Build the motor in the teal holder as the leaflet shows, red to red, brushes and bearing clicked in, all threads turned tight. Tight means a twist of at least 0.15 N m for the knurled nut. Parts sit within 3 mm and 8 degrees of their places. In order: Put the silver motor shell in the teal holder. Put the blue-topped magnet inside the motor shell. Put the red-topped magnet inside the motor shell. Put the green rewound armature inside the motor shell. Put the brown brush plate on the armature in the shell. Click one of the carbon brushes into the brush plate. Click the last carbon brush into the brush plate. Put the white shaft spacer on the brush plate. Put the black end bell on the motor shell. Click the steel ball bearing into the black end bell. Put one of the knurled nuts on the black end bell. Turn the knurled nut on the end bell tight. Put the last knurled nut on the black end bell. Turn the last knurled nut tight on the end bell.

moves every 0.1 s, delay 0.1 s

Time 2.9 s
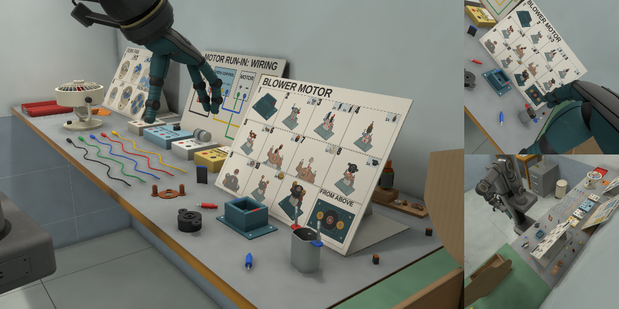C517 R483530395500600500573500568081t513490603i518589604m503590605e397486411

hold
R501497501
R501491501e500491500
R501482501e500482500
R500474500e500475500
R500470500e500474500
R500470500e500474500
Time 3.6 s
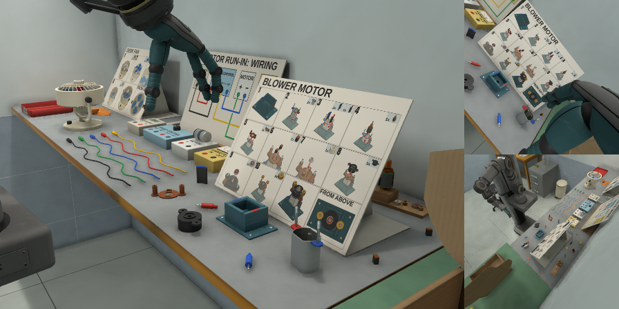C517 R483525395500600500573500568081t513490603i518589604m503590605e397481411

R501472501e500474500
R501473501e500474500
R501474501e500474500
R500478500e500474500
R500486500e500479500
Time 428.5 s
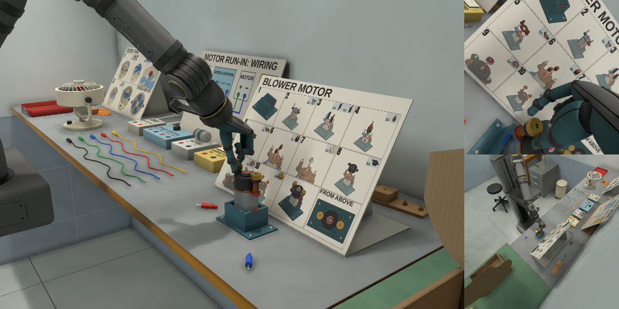C517 R502572460502600500582499557005t500526605i526552605m505538558e421475438

Rt508510498i494490497
Rt508506499i496494498
Rt509505499
Ri496495498
Rt510506499
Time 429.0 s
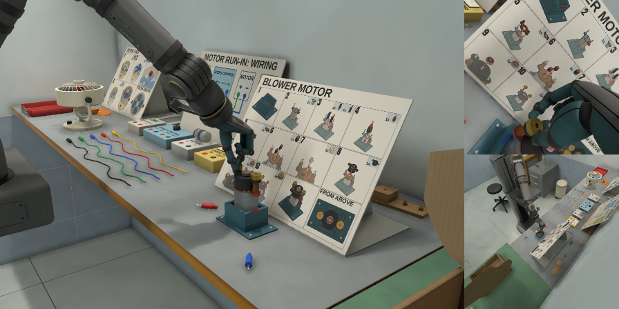C517 R502572460502600500582499557002t503528605i522549605m505538558e421475438

Rt510507498i495494497
Rt510508498i495494497
Rt510509497
Rt509510497i497492497
Rt508510497i499492498
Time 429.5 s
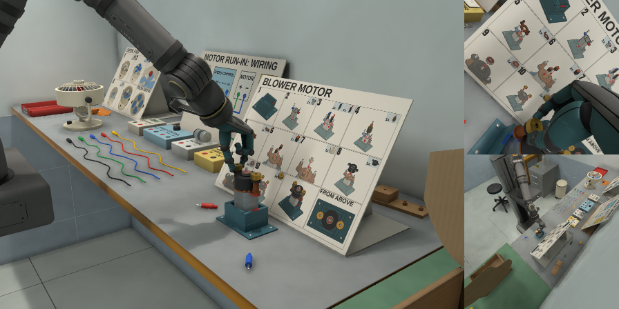C517 R502572460502600500582499557007t509525605i515552605m505538558e421476438

Rt505499500i499502500
Rt504496500i499505500
Rt503496500
Rt496498500i503503500
Rt490501500i509499500
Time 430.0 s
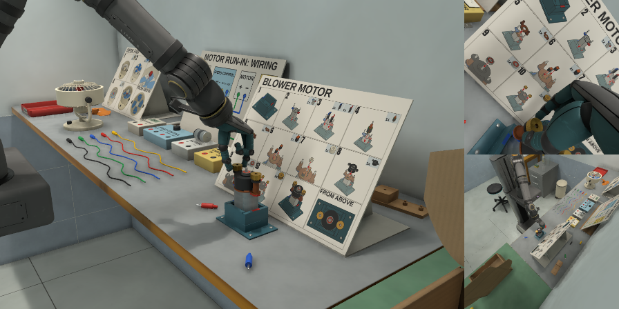C517 R502572460502600500582499557013t514521605i513557605m505538558e421475438

Rt486505500i512496500
Rt490507500i510494500
Rt497508499i504493499
Rt504509499i497491498
Rt507510499i494490498
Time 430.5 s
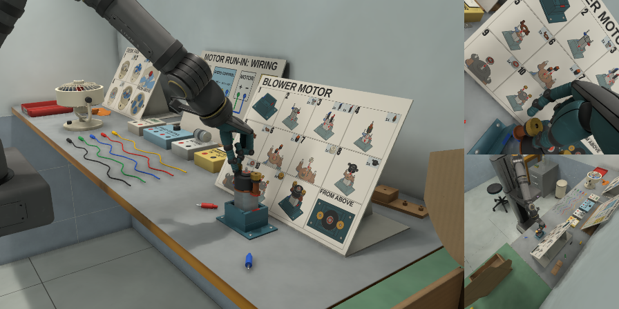C517 R502572460502600500582499557003t501528605i525550605m505538558e421475438

Rt508506500
Rt508506499i496494498
Rt509506499i497495498
Rt509506498i496495497
Rt510507498i496495497
Rt511507498i495494497
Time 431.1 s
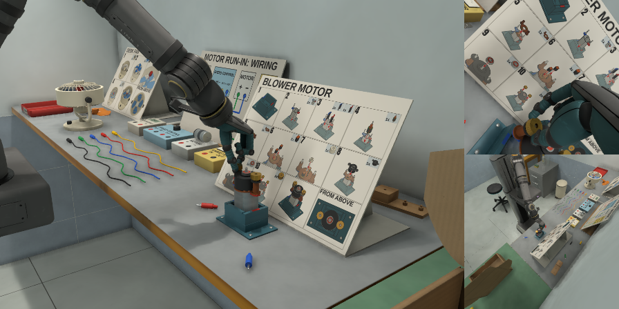C517 R502572460502600500582499557003t503528605i521549605m505538558e421475438

Rt511508498i495494498
R501500500t511509498i496493498
hold
Rt507509498
R500500500t506503499i499498499
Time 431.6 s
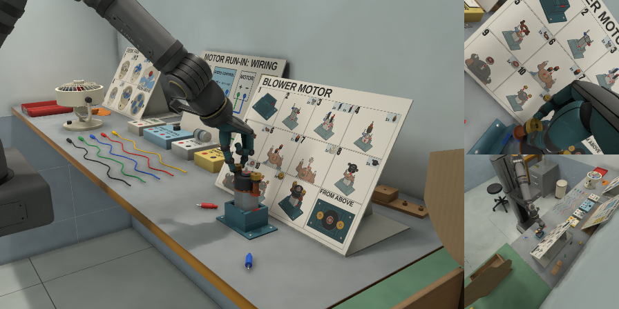C517 R502572460502600500582499557007t508525605i514552605m505538558e421476438

Rt506497500i499504500
Rt506496500i499506500
hold
Rt500498500
hold
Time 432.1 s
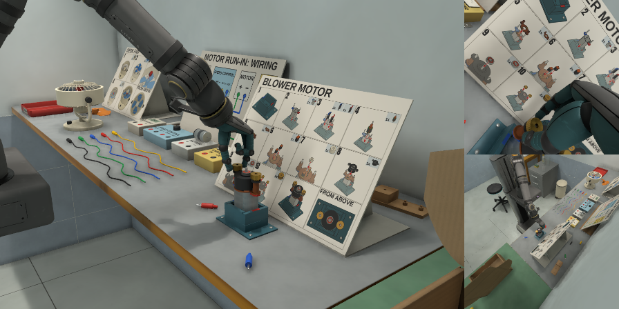C517 R502572460502600500582499557013t514521605i513557605m505538558e421476438

hold
Rm500500501
Rt499500500m500499503
Rm500499503
Rm500499503
Rt500497500i500504501
Rt499489501i499512501
Rt500478500i500523500
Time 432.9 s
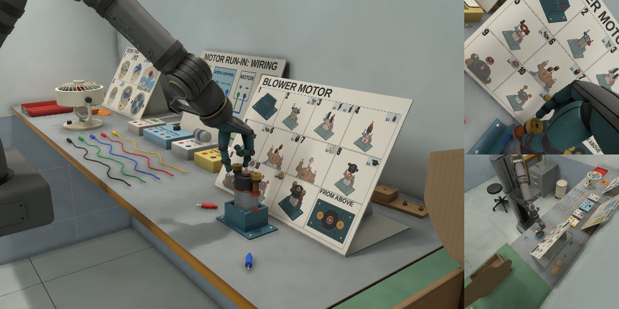C517 R502572460502600500582499557017t513519605i513561606m505536562e421476438

Rt500476499i500523498
Rt501482498
Rt501490498i501507498
Rt500494498i501503499
Ri500502500
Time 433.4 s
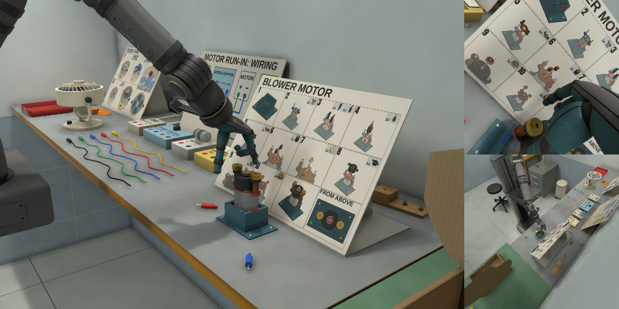C517 R502572460502600500582499557056t513493604i513586604m505536562e421476438

Ri500501500
Rt500499500i500501500
Rt500506501i500493501
Rt500511498i500488494
Rt500515492i500486489
Rt500514487i500489487
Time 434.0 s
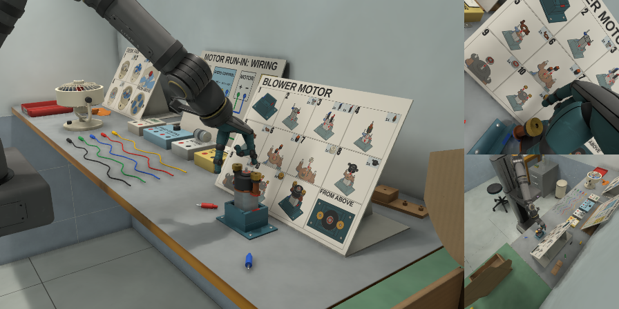C517 R502572460502600500582499557050t513496604i513580604m505536562e421476438

Rt500511489i500490492
Rt500510494i501489497
Rt501510498i501491500
Rt501505499i501495500
hold
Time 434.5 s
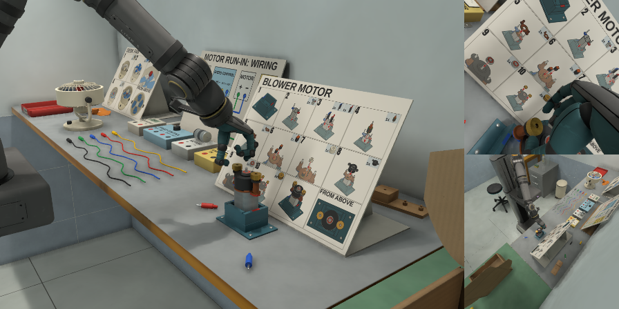C517 R502572460502600500582499557021t513515591i514561592m505536562e421476438

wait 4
Rt499498500i500497499
Ri500499500
Rt500502500
Ri500501500
Rt500501500i500499500
Rt500502500i500501500
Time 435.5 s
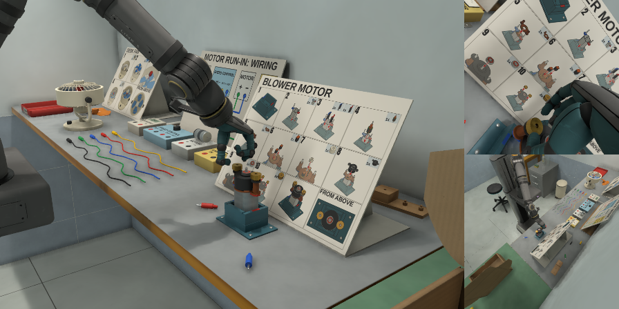C517 R502572460502600500582499557017t514518590i514559592m505536562e421476438

Rt500501500
R500500500500499500500
R500500500500493500500
R501500500500486500500
R501499499500481500500
R501500499500479501500
R500500500501478501500
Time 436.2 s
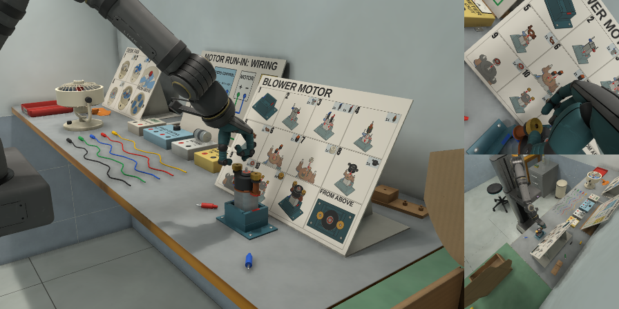C517 R502572460502600500574499567016t514519590i514560592m505536562e423477436

R500500500500478501500
R500499499500478501500
R501499499500478500500
R501499499500478500500
R501500500500478500500
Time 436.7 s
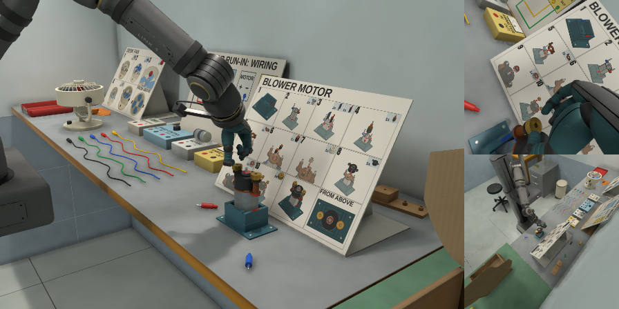C517 R502572460501600500548499588016t514519590i514560592m505536562e427480434

R501500500500478501500
R500500500500479501500
R500501499500480501500
R500502499500482500500
R500504500500488500500
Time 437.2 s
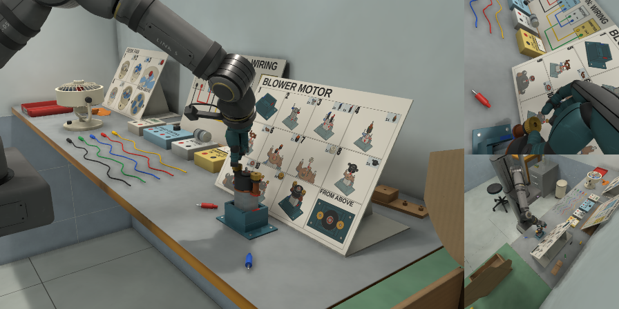C517 R502572460500600500518500598016t514519590i514560592m505536562e433486433

R500506500500494500500
R500505500
hold
hold
hold
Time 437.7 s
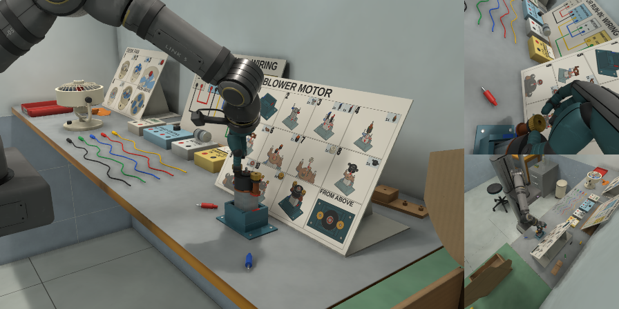C517 R502574460500600500507500600016t514519590i514560592m505536562e435489432

Rt501505500i501495500
hold
Ri500495500
Ri500495500
Rt500501500i500497500
R500500500t500502500i500501500
Rt500503500
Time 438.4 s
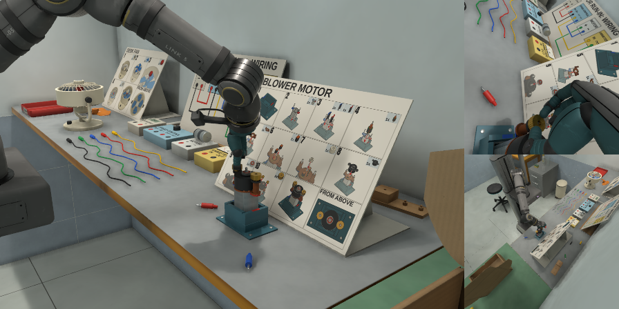C517 R502573460500600500507500600008t515525590i515554592m505536562e435489432

Rt500502499i501495498
Rm500500499
Ri501494498m500500498
Rt500502499
Rm500500498
Rt500504498
hold
Rt501505498i501494498m500500499
hold
R501500500500504500500
R500500500500511500500t500507497i501493497m500500499
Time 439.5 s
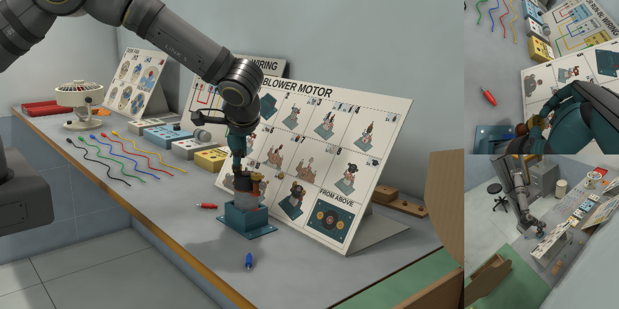C517 R502573460500600500507500600007t515525590i515553592m506536559e435489432

R500500499500518500500t500508497i501491496
R500500499500522500500
R500500499500523500500t502509496i501490495m500501499
R501501499500523500500
R500501499500523500500t503511496i502489495m500500499
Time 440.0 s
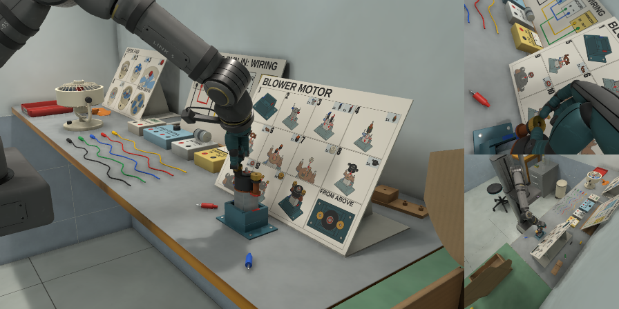C517 R502573460500600500531500595007t513525590i515553592m506537558e431484433

R500500499500524500500
R501500500500524500500t503512495i502488494m500500499
R501501500500524500500
R500501500500523500500t504513494i503487493m500500499
R500501499500523500500
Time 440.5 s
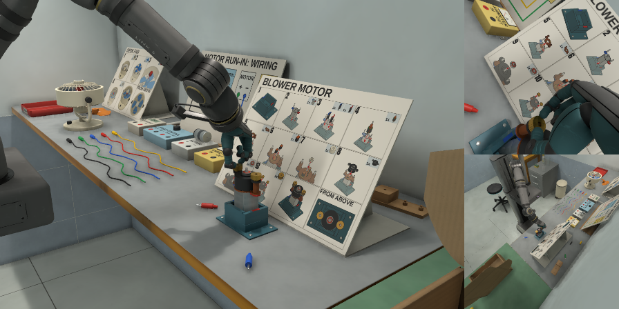C517 R502573460500600500562500579007t512525590i515553592m506537556e426479434

R500501500500523501500t504514493i502486492m500500499
R500501500500523501500
R500501501500523500500t505515492i501484491m500500499
R501500500500523500500
R500501500500524500500t506517492m500501499
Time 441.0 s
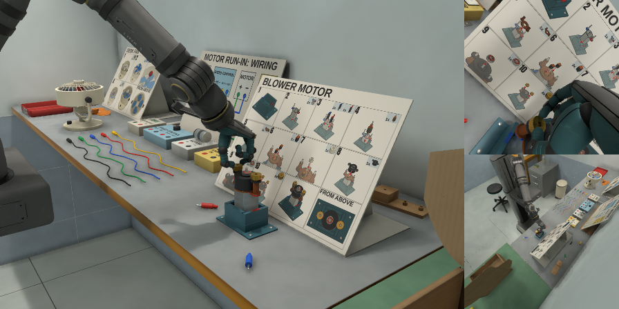C517 R502573460500600500585500553007t512525590i515553592m506537555e422476437

R500501500500524500500
R500501500500521500500t506518491i504483490m500500499
R500501500500516500500
R500501499500511500500t507519490i504482489m500500499
R500501499500509500500
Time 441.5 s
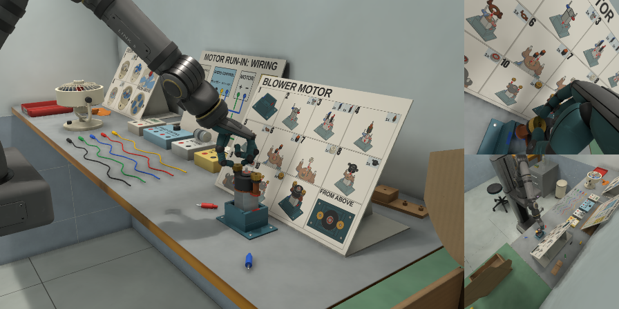C517 R502573460500600501597500524007t511525590i515553592m506537554e418475446

R500501499500508500500
R500501500499508500500
R500501500500508500500
R500502500500509501500
R500501499500509500500
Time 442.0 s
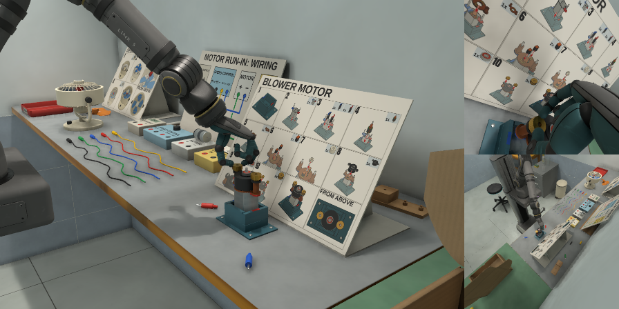C517 R502573460500600500599500513007t511525590i515553592m506538553e416476452

R500501499499509500500
R500502499500508500500
R500501499500508500500
R500500499500500500500t509519489m500500499
hold
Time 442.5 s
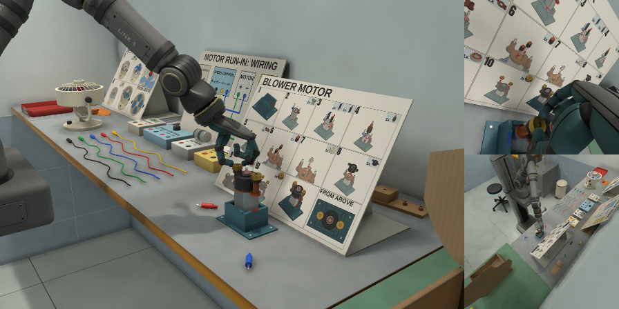C517 R502573460500600501600500501007t511525590i515553592m506538553e414478459

hold
hold
hold
Rt508519490
Rt504509496i501491496
Rt500499500i500499500
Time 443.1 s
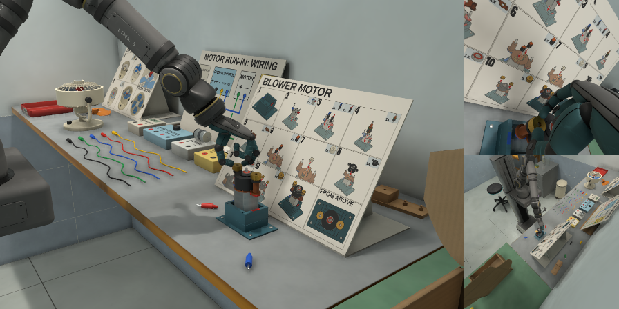C517 R502573460500600500600500504007t512525590i515553592m506538552e414478457

Ri500501500
Rt500498500i500502500
R501500500t500497500i500503500
Rt499496500i499504500
Rt500494500i499507499m500499504
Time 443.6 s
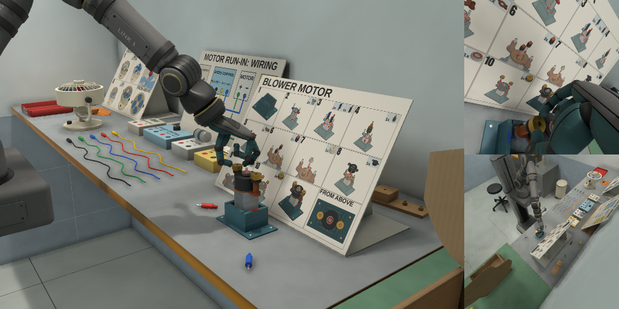C517 R502573460500600500600500503011t511522590i515555592m506538552e414478458

Rt502496500m500498506
Ri499503499m500499507
Rm500500505
Rm500501504
hold
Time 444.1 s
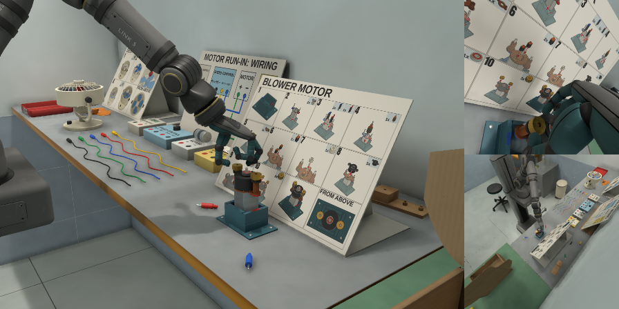C517 R502573460500600500600500503018t513518590i514561591m506536560e414478458

hold
R500499500
R500497500
R500493500
R500488500
R500485499
R500486500
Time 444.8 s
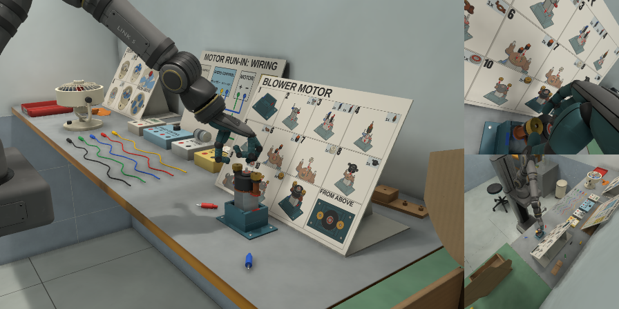C517 R502571460500600500600500503018t513518590i514561591m506537562e413478458

R500492500
hold
hold
R500498499i500501500
R499489498t500494500i499506500
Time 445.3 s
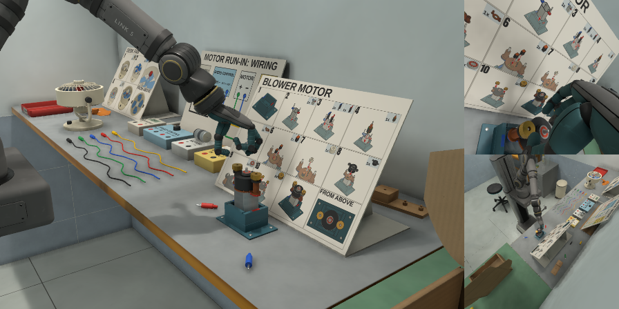C517 R502568460500600500600500503018t513518590i514561591m506537562e411477459

R496478497t498493500i499507500
R493467495t499494500
R490460493t500497500
R488460491
R487465490
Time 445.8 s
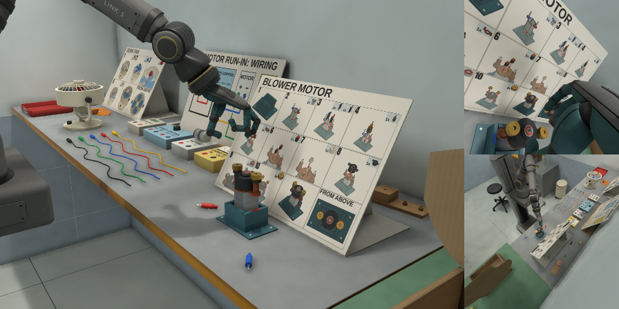C517 R500556458501600500600499503029t512511590i513568591m506537562e405473458

R486477489
R487486489
R491494493
hold
hold
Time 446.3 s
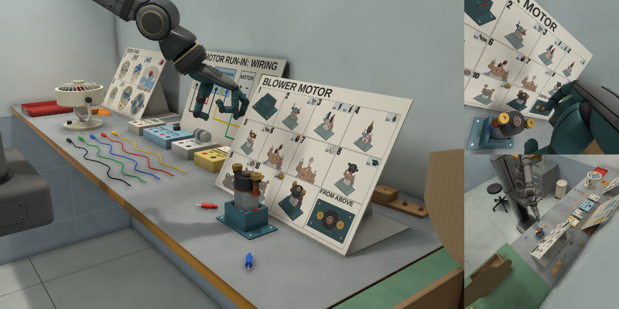C517 R494548454501600501600499503029t513511591i513568591m506537562e397469453

hold
hold
hold
hold
hold
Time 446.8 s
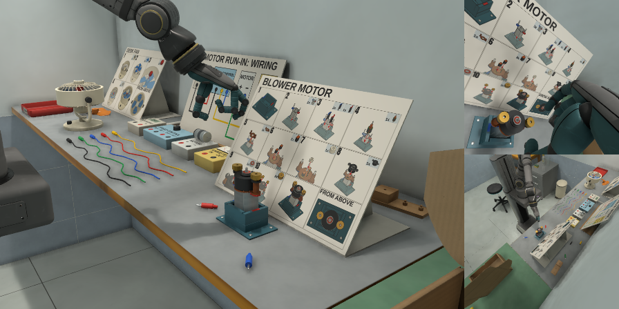C517 R494548454500600500600500503029t513511591i513568591m506537562e397469453

hold
hold
hold
hold
hold
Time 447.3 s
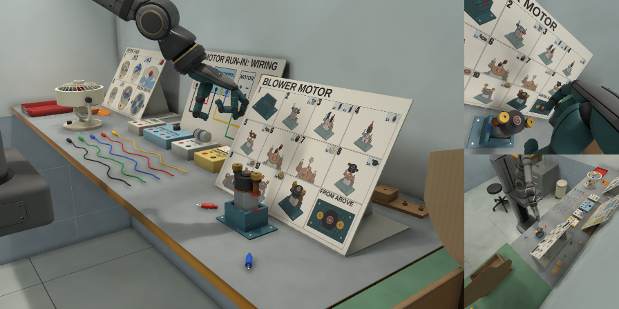C517 R494548454500600500600500503029t513511591i513568591m506537562e397469453

done
